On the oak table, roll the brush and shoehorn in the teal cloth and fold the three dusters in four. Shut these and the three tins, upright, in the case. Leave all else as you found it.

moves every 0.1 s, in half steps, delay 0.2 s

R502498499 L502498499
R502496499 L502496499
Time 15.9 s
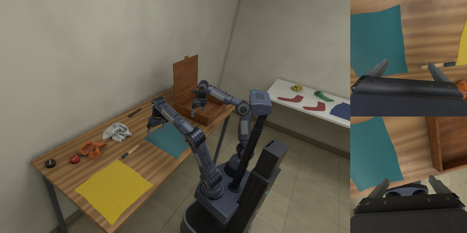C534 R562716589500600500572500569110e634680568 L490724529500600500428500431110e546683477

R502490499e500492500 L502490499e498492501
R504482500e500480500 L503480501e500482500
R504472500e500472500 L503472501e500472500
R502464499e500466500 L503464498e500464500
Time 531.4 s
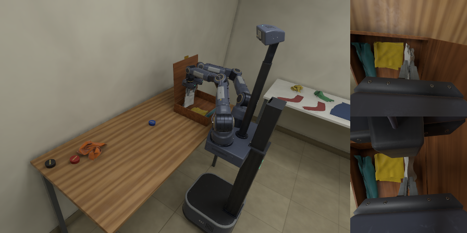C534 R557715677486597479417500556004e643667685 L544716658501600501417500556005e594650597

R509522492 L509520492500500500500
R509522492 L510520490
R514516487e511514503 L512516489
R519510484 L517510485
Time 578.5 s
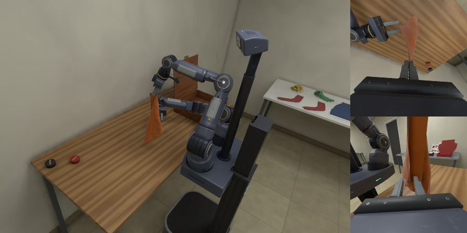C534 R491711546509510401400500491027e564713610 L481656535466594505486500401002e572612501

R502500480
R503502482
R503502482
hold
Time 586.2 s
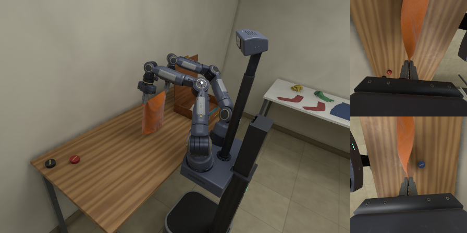C534 R499676589491598485417501555002e578641611 L466676541488598483583501444002e548632529

hold
hold
hold
hold
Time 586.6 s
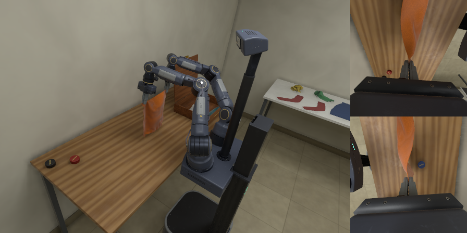C534 R499676589491598485417501555002e578641611 L466676541488598483583501444002e548632529

hold
hold
hold
hold
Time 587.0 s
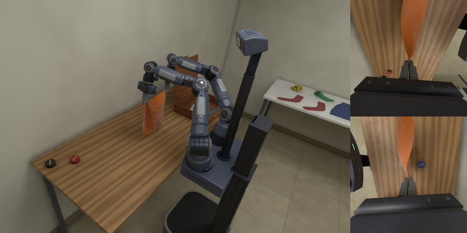C534 R499676589491598485417501555002e578641611 L466676541488598483583501444002e548632529

hold
hold
hold
hold
hold
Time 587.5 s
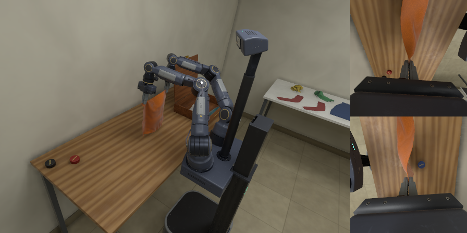C534 R499676589491598485417501555002e578641611 L466676541488598483583501444002e548632529

hold
hold
hold
hold
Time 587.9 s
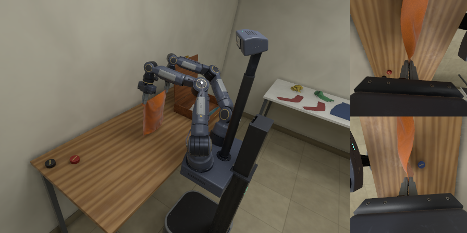C534 R499676589491598485417501555002e578641611 L466676541488598483583501444002e548632529

L501500495
R502500499502500499500 L500500493498498501500
R503502501 L498500492
R504502502 L497502490497500499500
R504502502503500501500 L497502490497500499500
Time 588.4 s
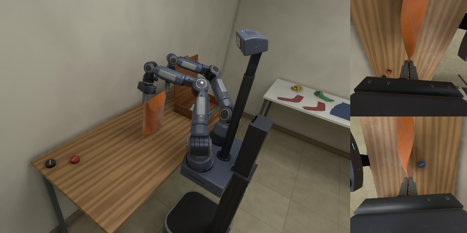C534 R499677590491599486417501555002e578641611 L466677541487598482583501445002e548633529

R504500500 L497502490498500501500
R504500500502500499500 L498502489
R503500501502500499500 L498502489498500501500
R503502501 L498502492498498501500e495510507
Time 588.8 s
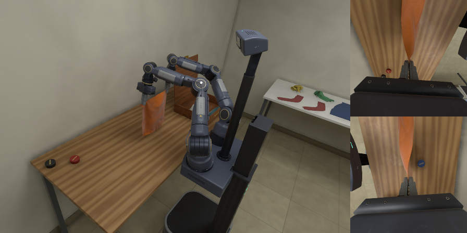C534 R499677590491599487417500555002e579640612 L465677539487597481583500445002e547633529

R503502501502502499500 L498502492498498501500
R503500501502502499500 L498500492
hold
hold
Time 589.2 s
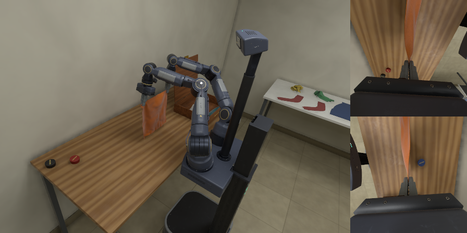C534 R500678591492599488417500556002e579640612 L465678538487597479584500445002e547634530

hold
hold
hold
hold
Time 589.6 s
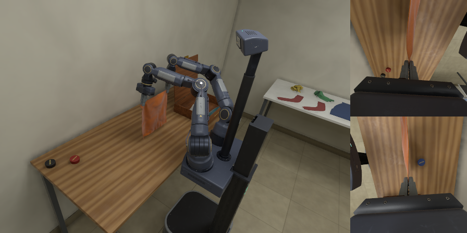C534 R500678591492599488417500556002e579640612 L464678538487597479584500445002e547634530

hold
R498510501 L497510499
R496520505 L494520501
R494526506 L490526503
R496524505502498499500 L492524502500502500500
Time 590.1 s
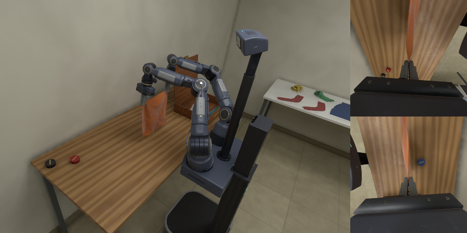C534 R500679591492599488417500556002e579641612 L464678538487597480584500445002e547634530

R503524498 L500524496
R511522491501500502500 L510524490
R516522488 L516524488
R516522488 L518524487
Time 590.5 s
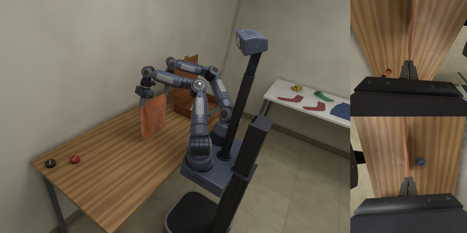C534 R499684593493599489416500555002e578643613 L463684539487597479583499444002e546636531

R520522486e510510510 L520522486
R524520481e513510511 L524520481
R527518479 L527518479
R527516479 L527518479
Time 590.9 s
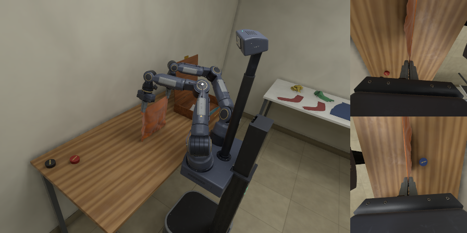C534 R502690591492599489416499555002e582644615 L466690537487597479583500444002e551637532

R528518481 L527518479e527508503
R527518482 L527518479e527510503
R527518479 L527518479
R527518479 L526518480
